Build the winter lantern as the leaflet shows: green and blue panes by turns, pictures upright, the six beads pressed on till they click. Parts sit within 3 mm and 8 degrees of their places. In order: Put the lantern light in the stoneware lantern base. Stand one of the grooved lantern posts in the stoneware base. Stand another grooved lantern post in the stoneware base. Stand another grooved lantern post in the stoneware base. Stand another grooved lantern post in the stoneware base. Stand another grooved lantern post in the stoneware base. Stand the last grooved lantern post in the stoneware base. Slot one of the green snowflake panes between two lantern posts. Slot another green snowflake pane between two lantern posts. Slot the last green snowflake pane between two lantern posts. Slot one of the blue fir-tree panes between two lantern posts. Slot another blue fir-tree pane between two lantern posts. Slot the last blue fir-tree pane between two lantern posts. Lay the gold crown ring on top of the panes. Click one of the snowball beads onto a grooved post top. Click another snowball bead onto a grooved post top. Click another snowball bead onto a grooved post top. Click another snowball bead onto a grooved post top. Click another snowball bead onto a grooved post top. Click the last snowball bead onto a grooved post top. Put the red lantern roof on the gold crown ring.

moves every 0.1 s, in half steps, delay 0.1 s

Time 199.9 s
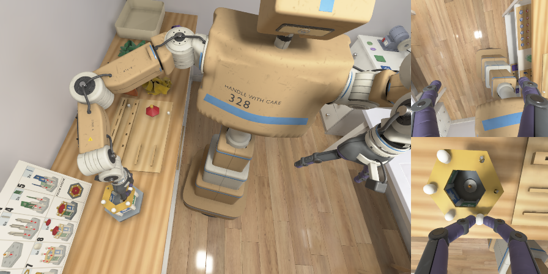C560 R438704303500600501506499600010t500486646i500513646e427612349 L585607290500600500403500524126t500575646i500426647e638539307

hold
hold
hold
R503494503
hold
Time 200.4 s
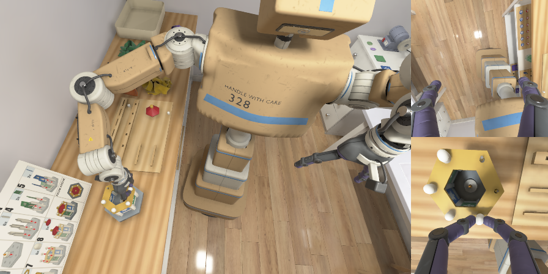C560 R438704303500600501506499600010t500486646i500513646e427611349 L585607290500600500403500524126t500575646i500426647e638539307

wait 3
R504498501
R504500501
R504502501
R503502500
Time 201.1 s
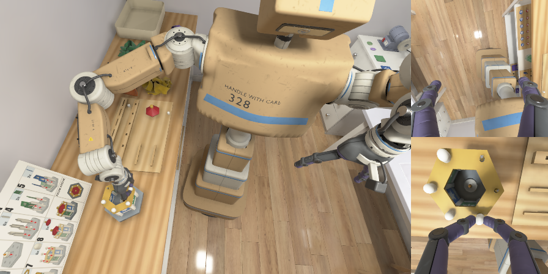C560 R438705303500600501506499600010t500486646i500513646e427612349 L585607290500600500403500524126t500575646i500426647e638539307

R501504501
R503506503
R503506503
R503504503
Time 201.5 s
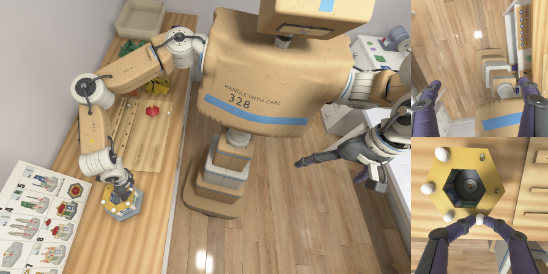C560 R438706303500600501506499600010t500486646i500513646e427613348 L585607290500600500403500524126t500575646i500426647e638539307

hold
hold
hold
R501500501t500519490i500475488
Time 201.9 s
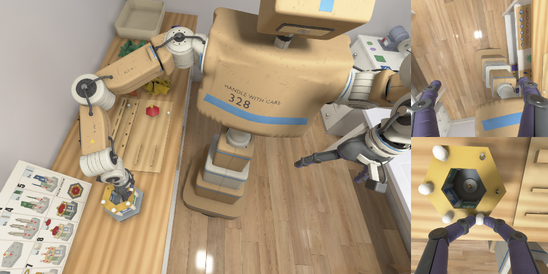C560 R438707303500600501506499600010t500487646i500513646e428613348 L585607290500600500403500524126t500575646i500426647e638539307

R501502501t500522488i500471485
R503504503
R503506503t500521489
R503506503i500470484
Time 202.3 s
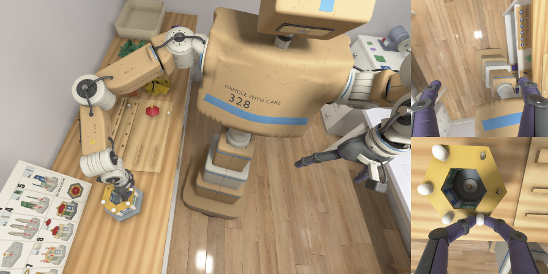C560 R438708303500600501506499600009t500488645i500513646e428613348 L586607290500600500403500524126t500575646i500426647e638539307

R503508503
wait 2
Rt500511496i500484494
R503504503t500501500i500499500
Rt500498500i500502500
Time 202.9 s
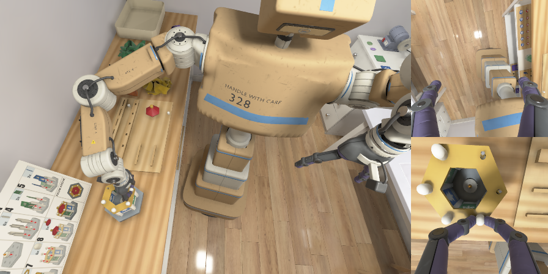C560 R439708303500600501506499600010t500487645i500514646e428614348 L586607290500600500403500524126t500575646i500426647e638539306

R501504504t500496500i500504500
R501502504t500492500i500507500
R503496503t500490501i500508501
R503480503t500489502i500509502
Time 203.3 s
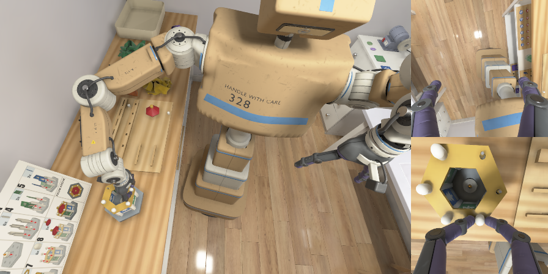C560 R439708303500600501506499600022t500481644i500519645e428614348 L585607290500600500403500524126t500575646i500426647e638539307

R503460506t500492502
R507452524t500499501i500501501
R512454544t500502500i500499500e479470529
R521476569e477478539
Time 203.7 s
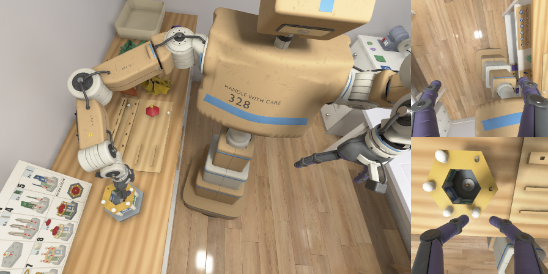C560 R440700308500600500506500600032t500475646i500524647e424608353 L585607290500600500403500524126t500575646i500426647e638539307

R525500591e475492555
R527518599
R529528604
R530532605
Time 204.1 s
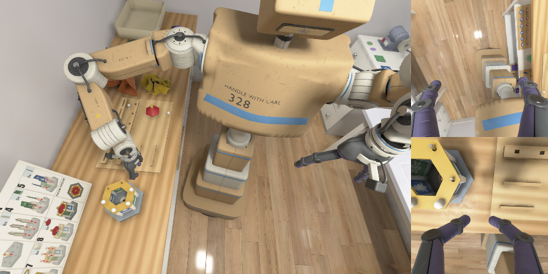C560 R445702326499600500506500600030t500476646i500523647e420608363 L585607290500600500403500524126t500575646i500426647e638539307

R529532604
R527532602
R529532604
R527532605
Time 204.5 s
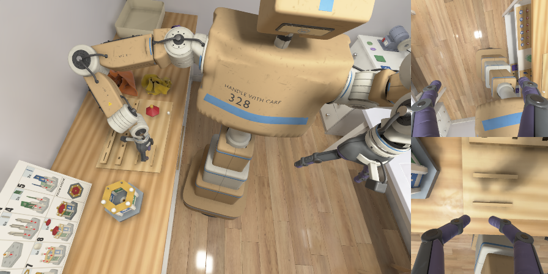C560 R451711351499600501506499600030t500477646i500523647e418610380 L585607290500600500403500524126t500575646i500426647e638539307

R529534604
R529534604
R529532601
R526528595
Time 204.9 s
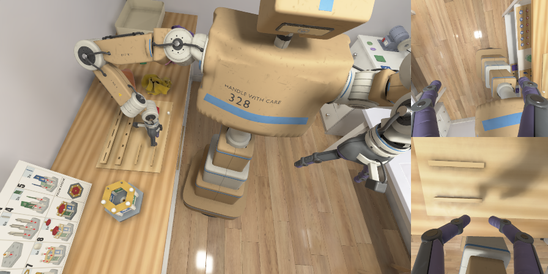C560 R457718371499600501506499600030t500477646i500523647e418611389 L585607290500600500403500524126t500575646i500426647e638539307

R522524582
R515518564
R511512545
R507504521
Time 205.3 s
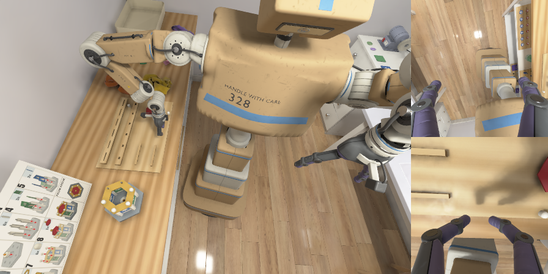C560 R461724388500600501506499600030t500477646i500523647e419613396 L585607290500600500403500524126t500575646i500426647e638539306

hold
hold
hold
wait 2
B496499500
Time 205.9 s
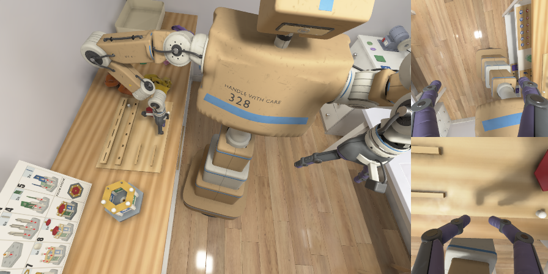C560 R461724389500600501506499600030t500477646i500523647e419613396 L585607290500600500403500524126t500575646i500426647e638539306

B485498500
R503498506 B470496501
B458493501
B449491501
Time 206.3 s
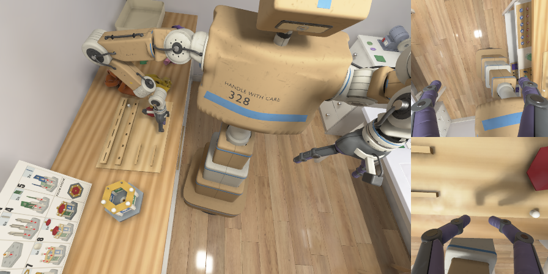C560 R462724397500600501506499600030t500477646i500523647e420613408 L586607298500600501403500524126t500575646i500426647e639539319

B446491501
B449492501
B460494501
B471496501
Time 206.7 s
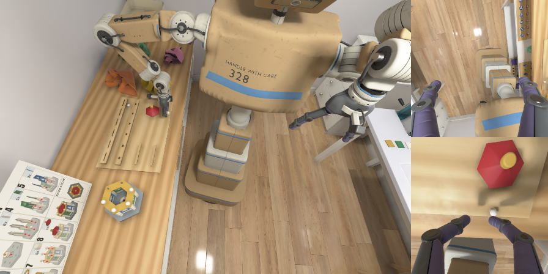C560 R463724419500600500506500600030t500477646i500523647e421613425 L588607321500600500403500524126t500575646i500426647e640539336

B486498501
hold
hold
hold
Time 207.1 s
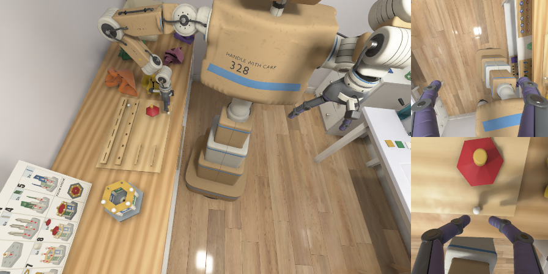C560 R464724426500600500506500600030t500477646i500523647e422613432 L589607328500600500403500523126t500575646i500426647e641540344

hold
hold
hold
hold
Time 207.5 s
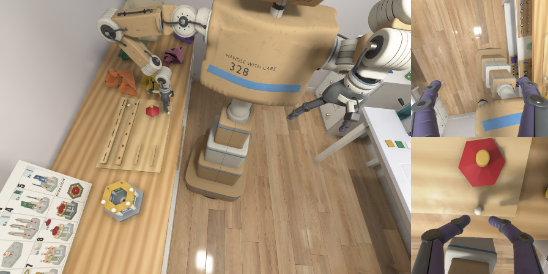C560 R464724425500600501506499600030t500477646i500523647e422613433 L589607327500600500403500523126t500575646i500426647e641539344

hold
hold
R503508503
R504516501497502500500
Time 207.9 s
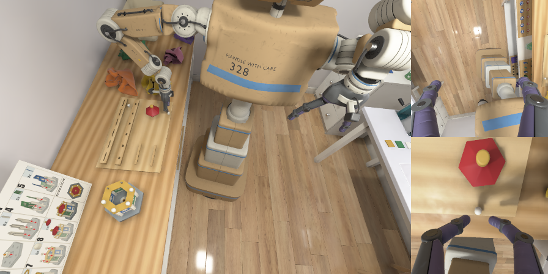C560 R464724425500600501506499600030t500477646i500523647e422613432 L589607327500600500403500523126t500575646i500426647e641539344

R504512501
hold
hold
hold
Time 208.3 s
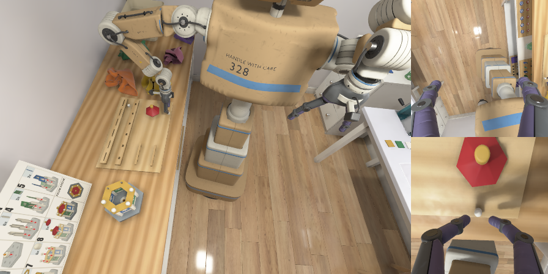C560 R464727425500600500507500600030t500477646i500523647e422615432 L589607327500600500403500523126t500575646i500426647e641539344

R501512499
R501528496
R501530496
R501526499
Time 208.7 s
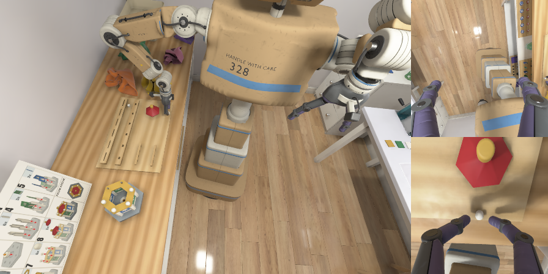C560 R464732424500600499506501600030t500477646i500523647e423619430 L589607327500600500403500523126t500575646i500426647e641539344

R501516501
hold
hold
hold
R504496501t500505500i500495500
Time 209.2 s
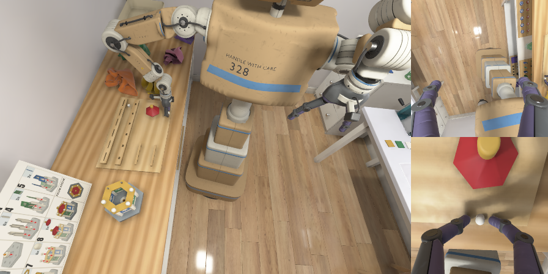C560 R464734424500600499507501600030t500477646i500523647e424621429 L589607327500600500403500523126t500575646i500426647e641539344

hold
R503498503t500505500i500495500
Rt500505500i500495500
Rt500505500i500495500
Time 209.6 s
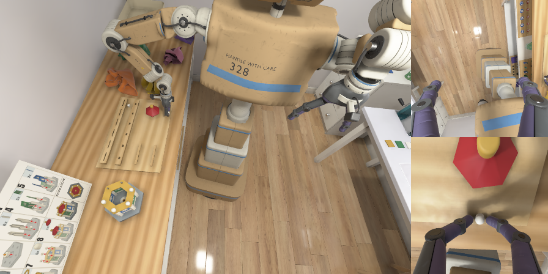C560 R464734424500600499507501600020t500482646i500518647e424621429 L589607327500600500403500523126t500575646i500426647e641539344

Rt500505500i500495500
Rt500505500i500494500
Rt500503499i500494498
Rt500507496i500487494
Rt500512494i500481490
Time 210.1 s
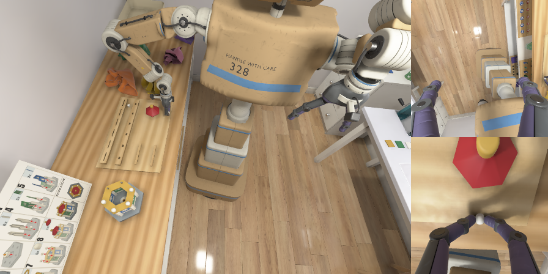C560 R464734424500600499507501600012t500486646i500514647e424621429 L589607327500600500403500523126t500575646i500426647e641539344

Rt500513494
Rt500514494i500483492
Ri500483493
hold
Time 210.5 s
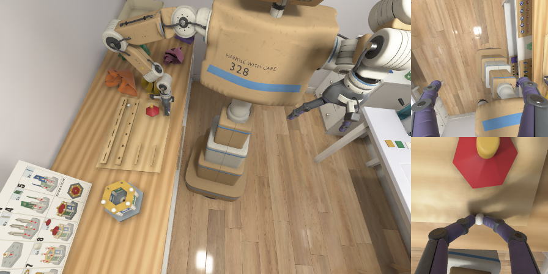C560 R464734424500600499507501600010t500486646i500512645e424621429 L589607327500600500403500523126t500575646i500426647e641539344

hold
hold
hold
hold
R501484499
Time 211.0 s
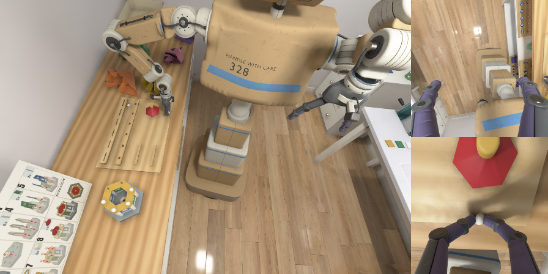C560 R464734424500600499507501600010t500486646i500513646e424621429 L589607327500600500403500523126t500575646i500426647e641539344

R500464494
R489452474
R474446445
R461450420
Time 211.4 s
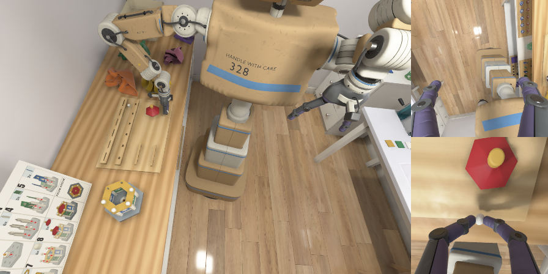C560 R461725418500600499506501600010t500486646i500513646e422613430 L589607327500600500403500523126t500575646i500426647e641539344

R453456403
R447462398
R447468398
R450470395
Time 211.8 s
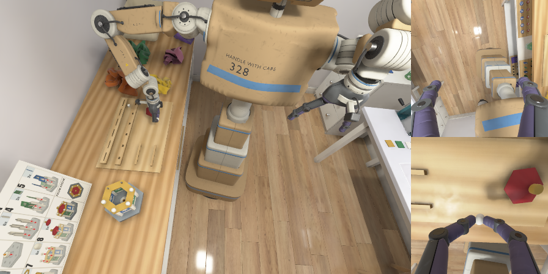C560 R451717399500600499506501600010t500486646i500513646e420609427 L589607327500600500403500523126t500575646i500426647e641539344

R449470393
R449468393501500501500e503504435
R450468395
R450468395
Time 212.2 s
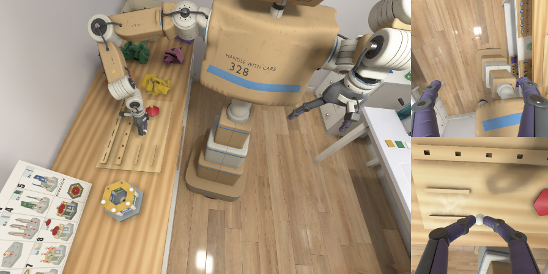C560 R439711375500600500507500600010t500486646i500513646e420610417 L589607327500600500403500523126t500575646i500426647e641539344

R450470395
R451470396
R451470396
R451470399
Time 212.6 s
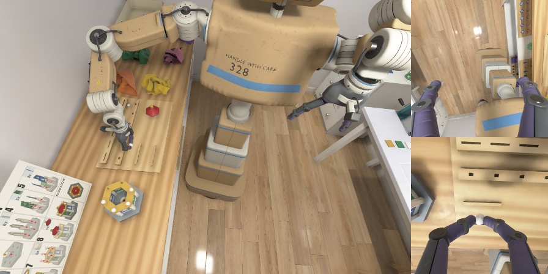C560 R426704349501600500507500600010t500486646i500513646e425610396 L589607327500600500403500523126t500575646i500426647e641539344

R454472405
R463476422500500503500
R474482445
R485488467
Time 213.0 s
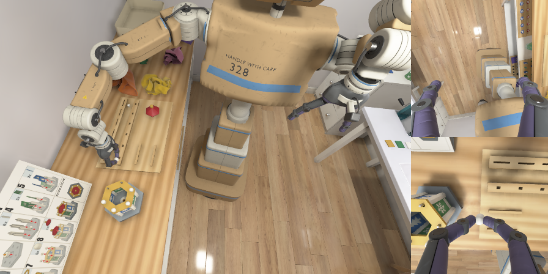C560 R418700332502600501507499600010t500486646i500513646e433609380 L589607327500600500403500523126t500575646i500426647e641539344

hold
hold
hold
R503496503499500501500
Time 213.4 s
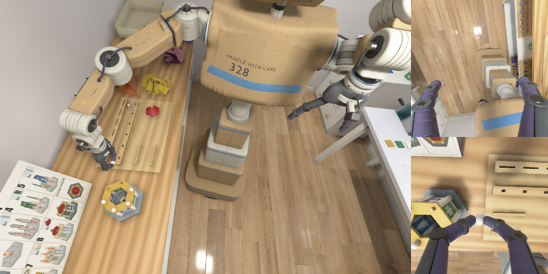C560 R416699329500600500507500600010t500486646i500513646e437609374 L589607327500600500403500523126t500575646i500426647e641539344

Ri500484494
hold
B502500500
B509501500
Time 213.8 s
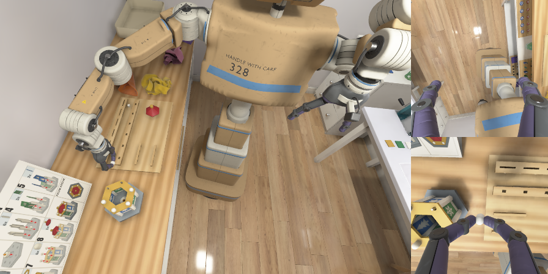C560 R416699329500600500507500600010t500487646i500513646e437609374 L589607327500600500403500523126t500575646i500426647e641539344

Ri500482492 B518503499
B525504499
B531504499
B534505498
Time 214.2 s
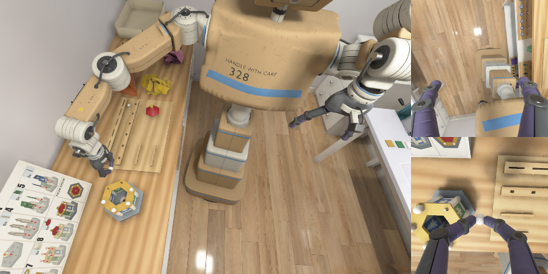C560 R416699320500600500507500600010t500487646i500513646e437609367 L588607318500600500403500523126t500575646i500426647e640539336

B533505498
B531504499
B525503500
B515502500
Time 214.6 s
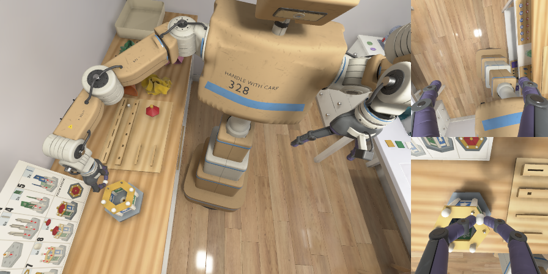C560 R413700305500600500507500600010t500487646i500513646e434609351 L586607302500600500403500524126t500575646i500426647e639539320

hold
hold
hold
hold
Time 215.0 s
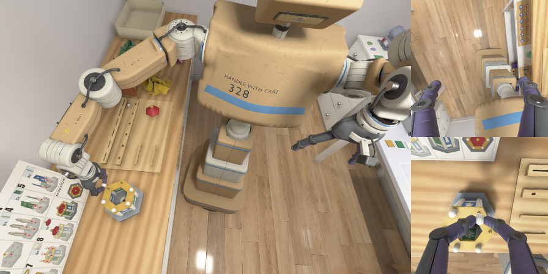C560 R413699305500600500507500600010t500487646i500513646e434609350 L586607302500600500403500524126t500575646i500426647e639539318

hold
hold
hold
hold
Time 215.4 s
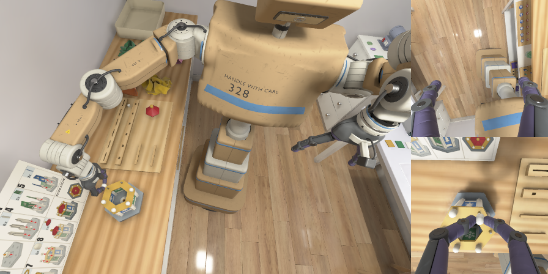C560 R413699304500600500507500600010t500487646i500513646e434609350 L586607301500600500403500524126t500575646i500426647e639539318

hold
hold
R507500501
R510506499
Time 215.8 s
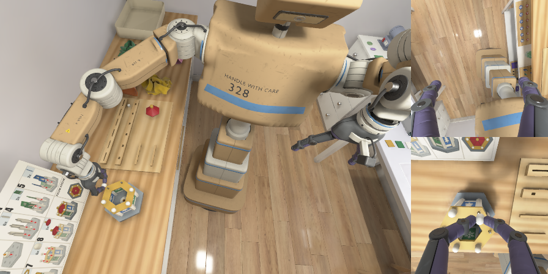C560 R413699305500600500507500600010t500487646i500513646e434609350 L586607302500600500403500524126t500575646i500426647e639539318

R508514500
R507520504
R503512506
hold
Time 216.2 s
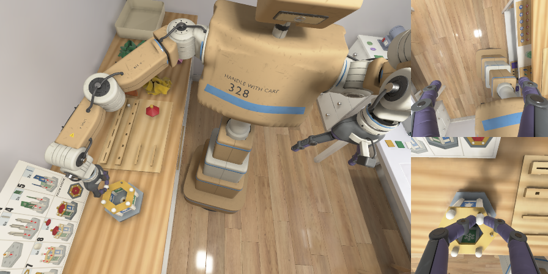C560 R414703304500600500507500600010t500487646i500513646e436611348 L586607301500600500403500524126t500575646i500426647e639539318

R504496504
hold
hold
R506498503
R508500503
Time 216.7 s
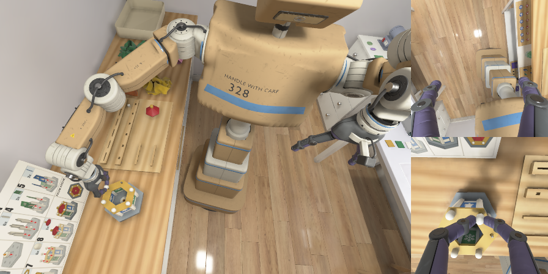C560 R414704304500600500507500600010t500487646i500513646e436612348 L586607302500600500403500524126t500575646i500426647e639539318

R507502504
R504502504
R504504504
R504504504
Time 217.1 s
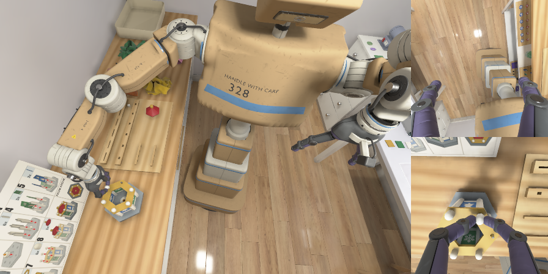C560 R415705304500600500507500600010t500487646i500513646e437613348 L586607302500600500403500524126t500575646i500426647e639539318

R504496504
hold
hold
hold
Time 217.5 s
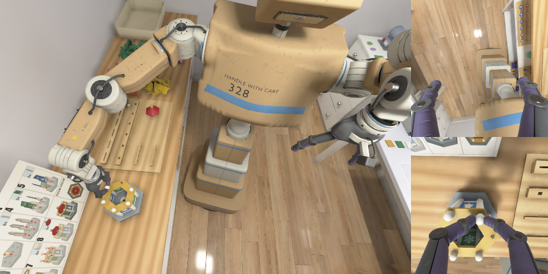C560 R415705304500600500507500600010t500487646i500513646e437613348 L586607301500600500403500524126t500575646i500426647e639539318

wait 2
R504494504
R504492504
R504488504
R504488504
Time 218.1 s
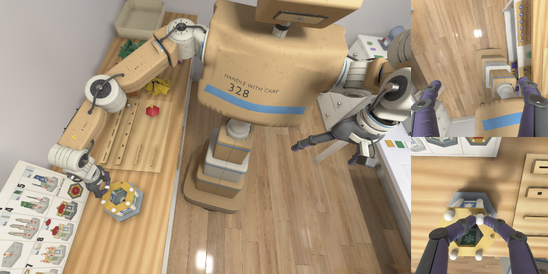C560 R414704304500600500507500600010t500487646i500513646e436612348 L586607301500600500403500524126t500575646i500426647e639539318

R504490504i500483493
hold
R506494503
hold
hold
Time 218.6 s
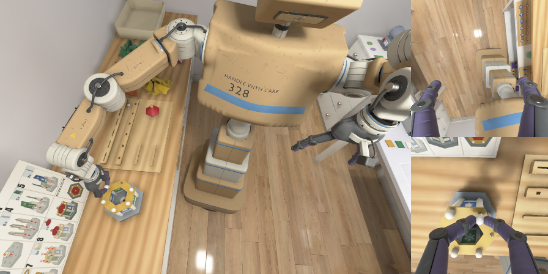C560 R415704304500600500507500600010t500487646i500513646e436612349 L586607301500600500403500524126t500575646i500426647e639539318

hold
hold
R506496506
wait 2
R504494504
hold
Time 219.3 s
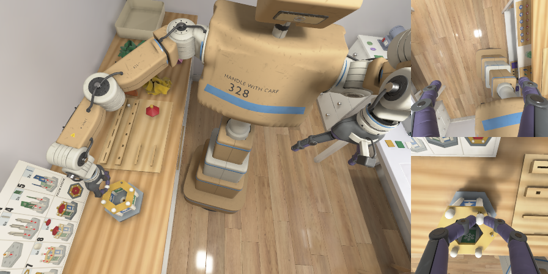C560 R415704304500600500507500600010t500487646i500513646e436612349 L586607302500600500403500524126t500575646i500426647e639539318

R504496504
R503498503
R501500501
R503502503
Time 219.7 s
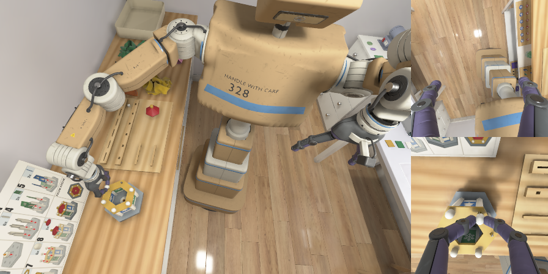C560 R415704304500600500507500600010t500487646i500513646e436612349 L586607302500600500403500524126t500575646i500426647e639539318

R504502504
R504502504
R503504503
R503506503
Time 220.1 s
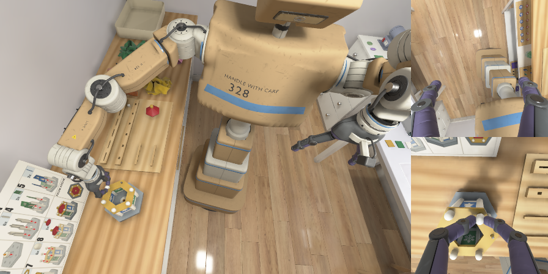C560 R415705304500600500507500600010t500487646i500513646e437613348 L586607302500600500403500524126t500575646i500426647e639539318

R504496504
hold
hold
R504494504
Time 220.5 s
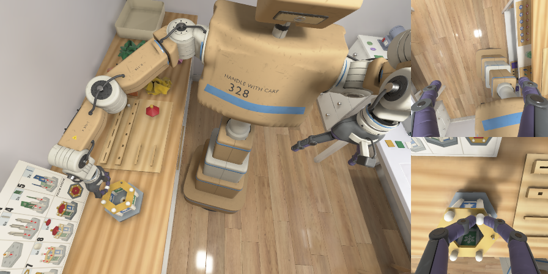C560 R414705304500600500507500600010t500487646i500513646e437613348 L586607302500600500403500524126t500575646i500426647e639539318

hold
hold
R504494504
R503492503
R503490503
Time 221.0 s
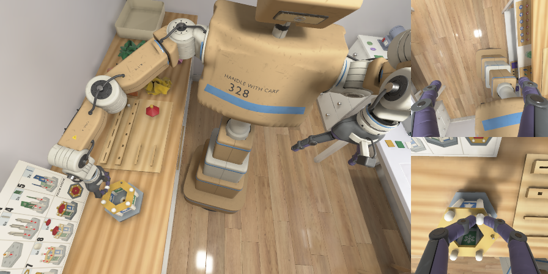C560 R414705304500600500507500600010t500487646i500513646e437613348 L586607301500600500403500524126t500575646i500426647e639539318

R504490504
hold
R504494504
hold
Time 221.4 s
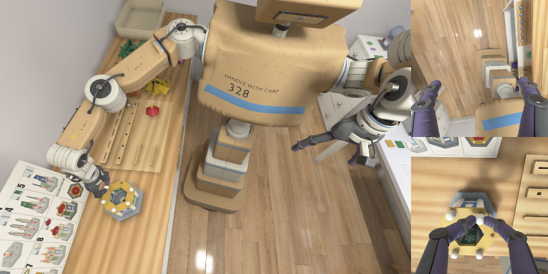C560 R414704304500600500507500600010t500487646i500513646e437612348 L586607302500600500403500524126t500575646i500426647e639539318

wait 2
R506496506
R506498506
R504502507
R504502504
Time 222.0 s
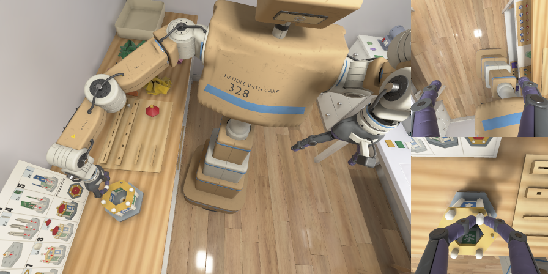C560 R414704304500600500507500600010t500487646i500513646e436612348 L586607302500600500403500524126t500575646i500426647e639539318

R504504504
R504504504
R504504504
R506504503
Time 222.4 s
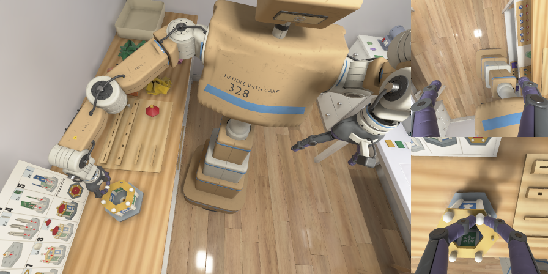C560 R414706304500600500507500600010t500487646i500513646e437613348 L586607301500600500403500524126t500575646i500426647e639539318

hold
hold
R504496504
hold
